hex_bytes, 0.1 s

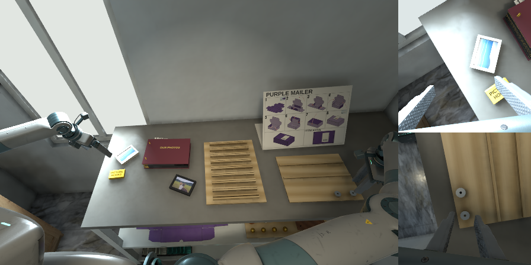R 586 817 419, -2 100 0, 31 1 95, 41. L -544 793 630, 9 97 23, 93 0 -38, 128. Base. Camera 907, -5 74 67, 100 6 0

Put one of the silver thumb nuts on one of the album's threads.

7F77FC84C7F77FF7E1AD2804801804800800800000800800800
